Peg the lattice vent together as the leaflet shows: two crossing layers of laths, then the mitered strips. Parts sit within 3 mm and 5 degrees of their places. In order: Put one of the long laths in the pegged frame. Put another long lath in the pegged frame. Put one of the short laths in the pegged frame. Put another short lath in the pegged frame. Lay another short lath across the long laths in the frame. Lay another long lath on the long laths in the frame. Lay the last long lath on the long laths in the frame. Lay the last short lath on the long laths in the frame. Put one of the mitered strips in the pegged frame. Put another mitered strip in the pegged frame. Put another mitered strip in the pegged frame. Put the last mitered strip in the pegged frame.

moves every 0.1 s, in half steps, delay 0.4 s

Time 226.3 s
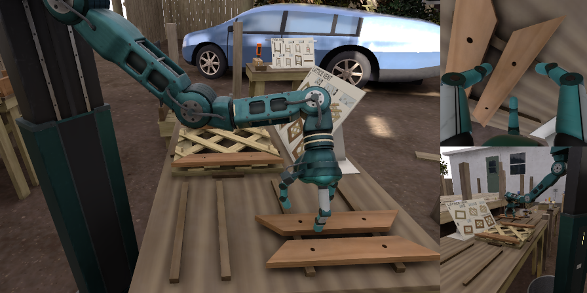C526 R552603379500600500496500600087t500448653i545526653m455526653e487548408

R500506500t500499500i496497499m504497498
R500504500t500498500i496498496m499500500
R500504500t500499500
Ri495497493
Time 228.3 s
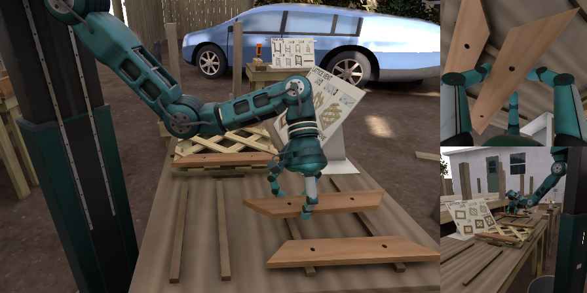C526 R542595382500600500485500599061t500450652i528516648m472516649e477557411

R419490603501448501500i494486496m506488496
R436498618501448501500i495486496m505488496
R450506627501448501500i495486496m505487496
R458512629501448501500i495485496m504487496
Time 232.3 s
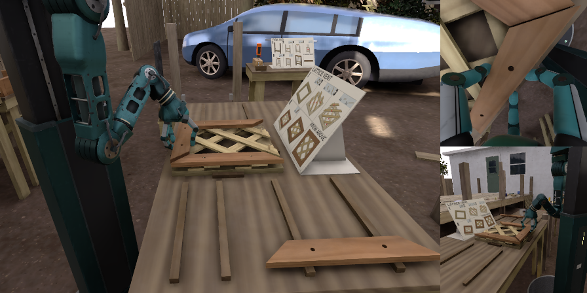C526 R462601468502600503400502496059t500449652i526515647m474515648e421575412

R501504501t500499500i500500501m500500501
R501504501t500499500i500500502m500500502
Rt500499500i501500504m499501503
Rt500498500i501501503m498501502
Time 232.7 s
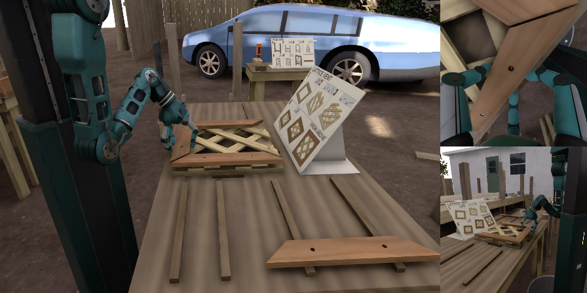C526 R462603468502600503400502496060t500448653i527516648m473516649e420575411

Rt500497500i502501502m497502501
Ri502501501
Rt500499500i502501501
Ri504502501m496502501
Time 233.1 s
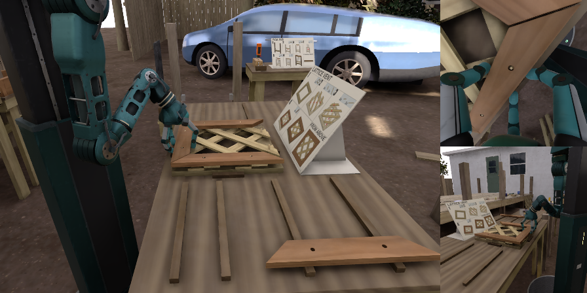C526 R462603468502600503400502496064t500446653i528516651m471516651e420575411

Rt500496500i518511501m483510501
Rt500497500m481511501
Rt500499500i515509500m485509500
Ri507504499
hold
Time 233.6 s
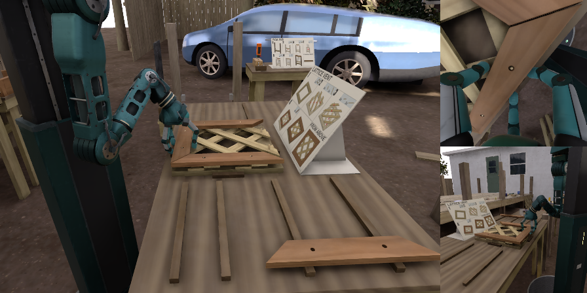C526 R462603468502600503400502496070t500443653i531518652m469518652e420575411

hold
Ri501501500
hold
R500498500
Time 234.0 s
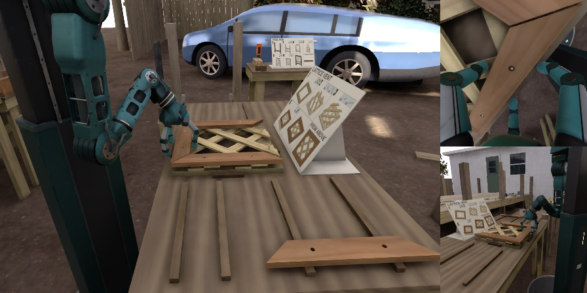C526 R462603468502600503400502496098t500441653i548528653m451528653e420575411

R501492499
R507478493500504500500
R517464483500510500500t500503500i498499500m502499500
R542460462500526500500t500505500i496498500m504498500
R569464439500540500500
R587472421500552500500t500504500i496498500m504498500
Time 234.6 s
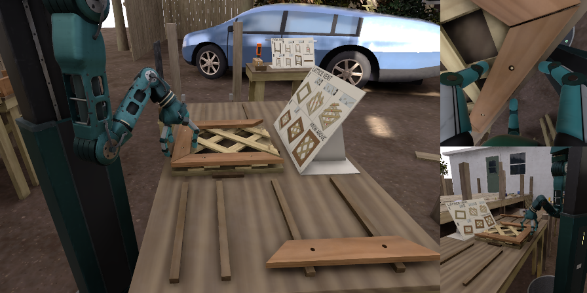C526 R462602468502600503400502496099t500442653i550529653m450529653e420575411

R598480411499558501500i496498500m504498500
R603484405497560500500t500511499i485491498m515491498
R602488404497560500500t500503500i496498500m504498500
R599490401497558500500t500499500i502501500m498501500
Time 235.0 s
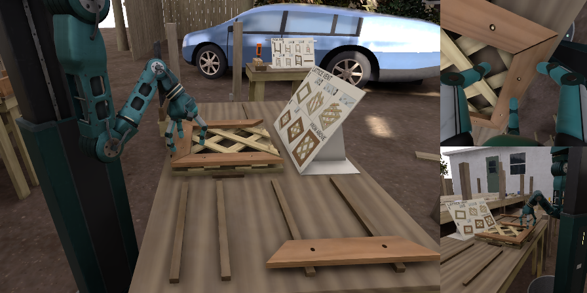C526 R473594458503600503402502518092t500446653i547527653m453527653e422576416

R598492400497556500500
R598492397497554500500i505503500m495503500
R596494395497552500500
R592496394497548500500
